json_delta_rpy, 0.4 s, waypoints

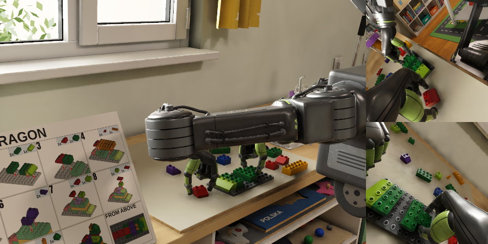R 373 -4 38, -1 0 -100, 100 2 -1, 16, tips 15 24 124, 15 66 125, 7 45 62, -10 43 56, -22 41 51. L 385 200 28, 1 0 -100, 26 97 0, 29, tips 15 -16 124, 15 -77 126, 6 -43 74, -10 -40 66, -21 -39 60. Base. Camera -398 1085 558, 67 -69 -28, -70 -71 6

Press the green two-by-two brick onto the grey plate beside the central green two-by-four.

{"right": {"position": {"x": -1.5, "y": -0.5, "z": 18.1}, "rotation": {"roll": -0.4, "pitch": -0.2, "yaw": -0.5}, "grip": 0.29, "thumb": {"thumb_x": -0.1, "thumb_y": -10.5, "thumb_z": 0.2}, "index": {"index_x": -0.2, "index_y": 11.5, "index_z": 0.4}, "middle": {"middle_x": 0.0, "middle_y": -1.0, "middle_z": 3.0}, "ring": {"ring_x": 0.0, "ring_y": -1.0, "ring_z": 2.0}, "little": {"little_x": 0.0, "little_y": -1.0, "little_z": 2.0}}, "left": {"position": {"x": -0.2, "y": -0.9, "z": 0.1}, "rotation": {"roll": 0.1, "pitch": 0.0, "yaw": 0.5}, "thumb": {"thumb_x": 0.1, "thumb_y": 0.2, "thumb_z": 0.0}, "index": {"index_x": -0.1, "index_y": -0.2, "index_z": 0.0}, "middle": {"middle_x": 0.0, "middle_y": -0.4, "middle_z": -0.2}, "ring": {"ring_x": 0.1, "ring_y": 0.4, "ring_z": -0.1}, "little": {"little_x": 0.3, "little_y": 0.0, "little_z": 0.1}}, "base": {"forward": 0.5, "left": -0.3, "turn_left": 0.0}}
